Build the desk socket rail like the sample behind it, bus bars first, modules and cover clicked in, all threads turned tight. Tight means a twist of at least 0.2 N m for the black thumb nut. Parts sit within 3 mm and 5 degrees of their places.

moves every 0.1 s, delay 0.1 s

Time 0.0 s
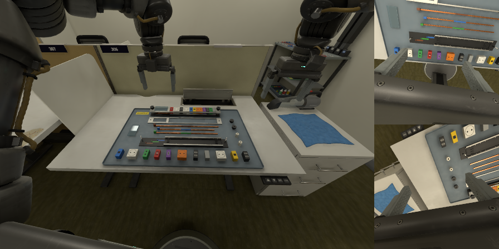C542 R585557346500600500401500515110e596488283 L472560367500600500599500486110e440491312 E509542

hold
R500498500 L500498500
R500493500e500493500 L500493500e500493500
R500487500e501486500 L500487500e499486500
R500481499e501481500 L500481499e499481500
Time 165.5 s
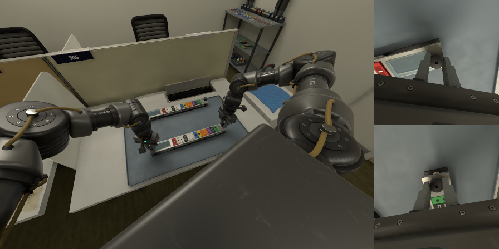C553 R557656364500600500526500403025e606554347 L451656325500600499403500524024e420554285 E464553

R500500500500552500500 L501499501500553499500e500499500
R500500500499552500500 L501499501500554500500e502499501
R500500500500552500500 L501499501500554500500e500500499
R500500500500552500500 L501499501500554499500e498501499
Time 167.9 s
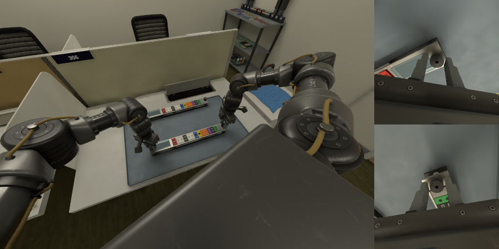C553 R557656364500600500523500403034e606555347 L451656325500600499406500533033e416565282 E464553

R500500499500448500500 L499500500500448500500e500498501
R500500500500448500500e499498501 L500500500500448500500
R500500500500448500500 L500500500500448500500e499501499
R499500500500448500500 L500500499500448500500e499498500
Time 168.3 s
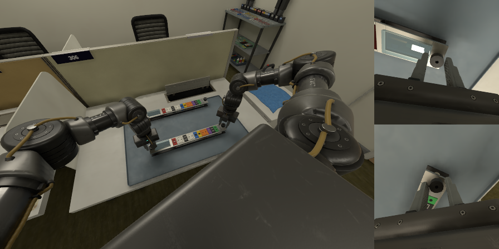C553 R557656364500600500585500447034e606554347 L451656326500600500410500457033e416565282 E464553

R500500500500448500500 L500499500500448500500e499498500
R500499500500448500500 L500500500500448500500e500500500
R500499499500448500500 L500500500500448500500e500502500
R500500499500448500500 L500500500500448500500e500500500
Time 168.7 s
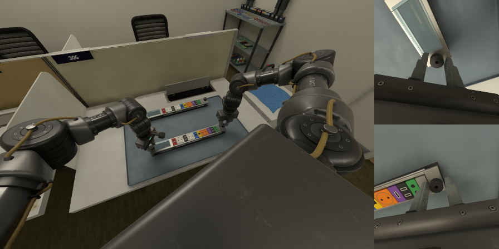C553 R557656364501600500595500532034e606554347 L451656326501600500476500403033e415565282 E464553

R500500500500447500500 L500500500500447500500e500501500
R500500500500447501500 L500499500500447500500e500500500
R500500500500447501500 L500500499500447500500e500500500
R500499500500448500500 L500499500500447500500e501501500
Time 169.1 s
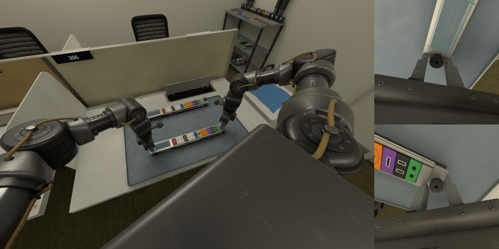C553 R558656364500600500553500585034e606553347 L451656326500600501543500410033e415565282 E464553

R499499500500448500500 L500500500500448500500e502500501
R499500500500447500500 L500500500500448500500e501496501
R500500499500448500500 L500500500500448500500e500498500
R500500499500451500500 L500500499500451499500
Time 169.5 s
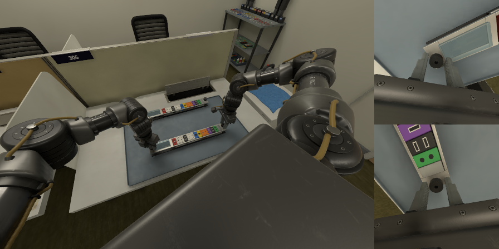C553 R557656364500600500468500595034e606553348 L451656326500600501597501476033e416565282 E464553

R500500500500469500500 L500500499500469499500
R500500500500489500500 L499500500500489500500
hold
R500500500500501500488 L500500500500501500488
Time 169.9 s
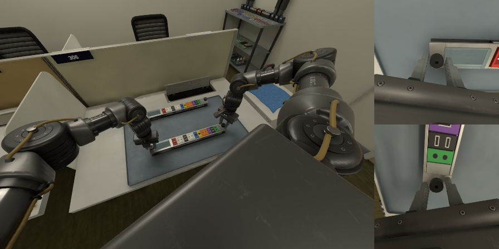C553 R557656364500600500435500576034e606553348 L451656326500600501599500514033e416566282 E464553

hold
L500500499500500500500
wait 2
R500499500500500500495 L500500499500500500496
hold
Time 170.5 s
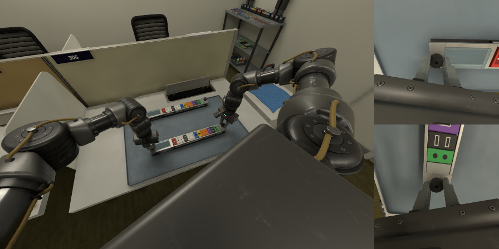C553 R557656364500600500435500576025e606553347 L451656326500600501599500514024e415566282 E464553

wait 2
R500499500500521500500e499497501 L500500499500523500500
R500499500500543500500 L500500499500546500500
R500499500500551500500 L500500499500554500500
R500499500500551500500 L500500499500555500500
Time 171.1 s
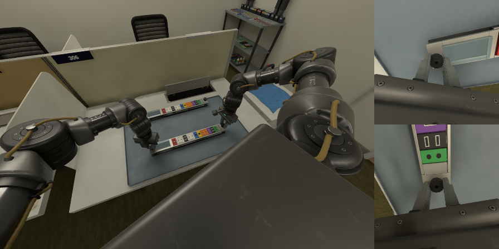C553 R558656364500600500462500593025e605552348 L451656326500600501598500481024e415565282 E464553

R500499500500551500500 L500500499500556501500e506483505
R500499500500551500500 L500500499500555501500
R500499500500552500500 L500500500500555500500
R500499500500552500500e499498501 L500499500500555500500
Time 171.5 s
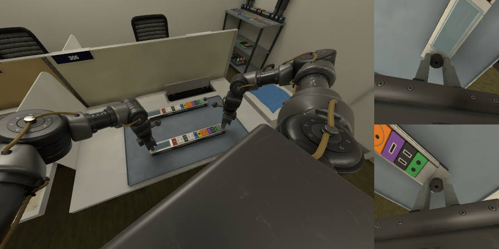C553 R558656364500600500528500596025e606554347 L451656326500600500561500420024e417558283 E464553

R500499500500552500500 L500499500500555500500e504490501
R500499500500552500500 L499499500500555500500e502496501
R500499501500551500500 L499499500501554500500e499500501
R500499501500552500500 L499499500501555500500e500498501
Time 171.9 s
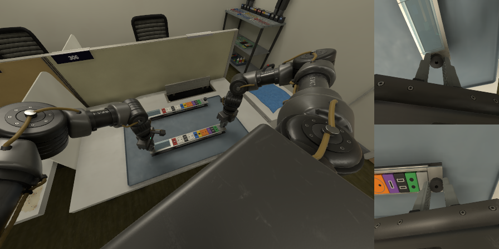C553 R557656364500600500591500540025e606553347 L451656325501600500473500404024e419554284 E464553

R500499500500552500500 L500499500500555500500e502499501
R500499500500552500500 L500499500500555500500e501500500
R500499500500551500500 L500499500501554500500e499503501
R500499500500551499500 L500499500501554500500e499500500
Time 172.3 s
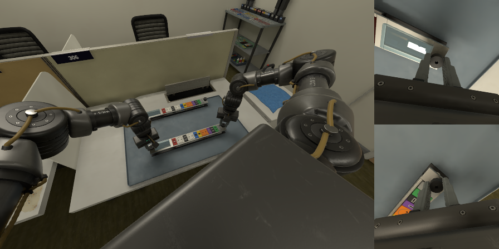C553 R557656364500600500593500464025e606554347 L451656325500600499411500455024e419554284 E464553

R500499500500551500500 L500499501500555500500e501499499
R500499500500551500500 L500499501500555500500e500501499
R500499500500552500500 L500499500501555499500e498500501
R500499500500551500500 L501499500500555499500e500499500
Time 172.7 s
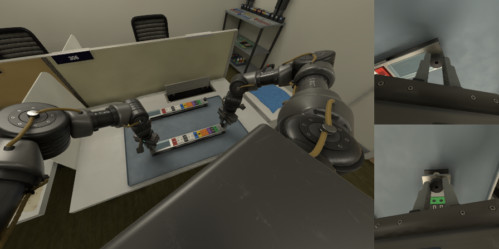C553 R557657364500600500542500409025e606554347 L451656325500600499406500535024e419555284 E464553

R500499500500551500500 L501499500500555500500e501497499
R500499500500552500500 L501499499500555500500e501497500
R500499500500551500500 L501499499500554500500e500498500
R500498500500551500500 L501499499500555500500e499499499
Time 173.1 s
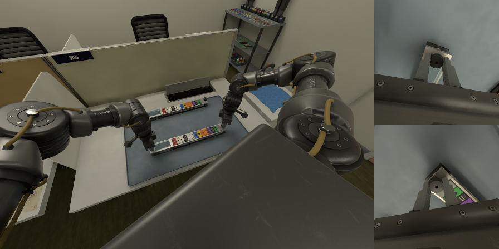C553 R558657364500600500466500406025e606555347 L451657325499600500462500593024e420554284 E464553

R500498500500551500500 L501499499500555500500
R500498500500552500500 L501499499500551500500
R500498500500552500500 L501499499500532500500
R500498500500548500510 L501499499500511500510
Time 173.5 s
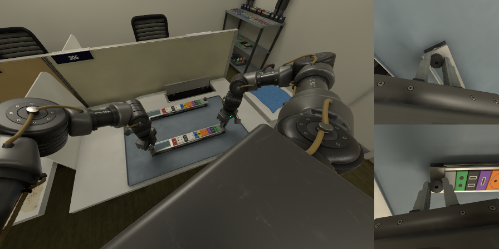C553 R558657364500600500415500447025e607555346 L451656325499600500532500595024e421551285 E464553

R500498500500530500509 L501499499500502500509
R500499499500511500500
hold
R500500499500496500500 L499500500499496500500
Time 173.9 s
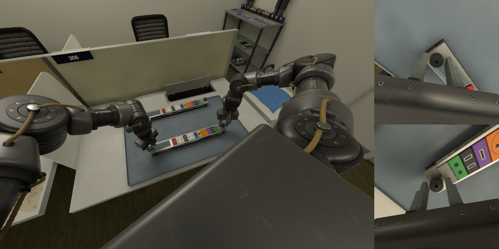C553 R557656364500600500400500501034e607556346 L451656326499600501550500587034e421550285 E464553

R500500500500477500500 L499500500499478500500
R500500500500458500500 L500500500500458500500
R500499500500450500500e499498501 L500500499501449500500
R500499500500448500500 L499500499500448500500
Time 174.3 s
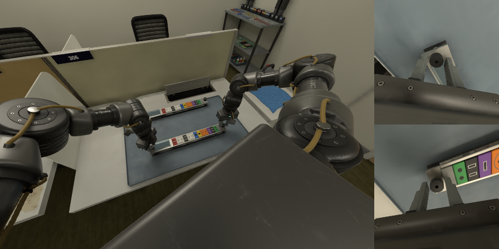C553 R557656364500600500405500469034e607556346 L451656326499600500519500598033e420553285 E464553

R499500499500447500500 L499500500500447500500
R500500499500448500500 L499500500500448500500
R500500500500448500500e498496502 L500500500500448500500
R500500500500448500500 L500500500500448500500
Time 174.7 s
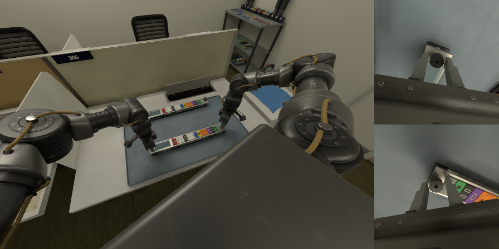C553 R557656364500600500454500411034e607556347 L451656325500600500444500583033e417559283 E464553

R500499500500447500500 L500500499500448500500
R500499499500448500500 L500500499500448500500e498508498
R500500500500447500500 L500500500500447500500
R500500500500448500500 L500500500500448500500e499500500
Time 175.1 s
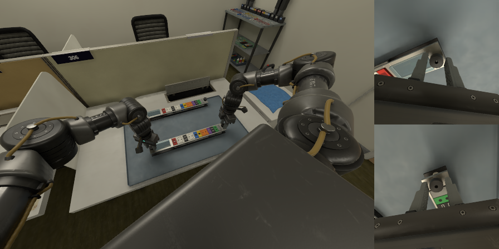C553 R558656364500600499531499405034e606555347 L451656325500600499402501519033e416565282 E464553

R500500500500448500500 L500500500500449500500e500498501
R500499500500448500500 L500499500500448501500e502500501
R500499500500447500500 L500500500500447500500e501499501
R499500500500448500500 L500500500500448500500
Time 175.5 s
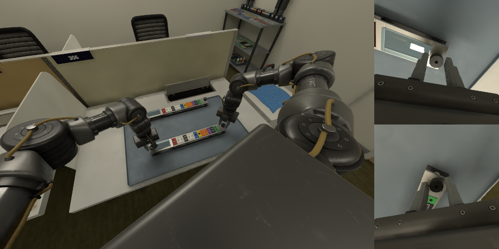C553 R558656364501600500589499455034e606554347 L451656325500600500418500443033e416565282 E464553

R499500500500448501500 L500499500500448500500e500500500
R500500500500449501500 L500500500500448500500e500498500
R501500499500449500500 L500500500500449500500e500499500
R500500499500447500500 L500500499500448500500e499499500
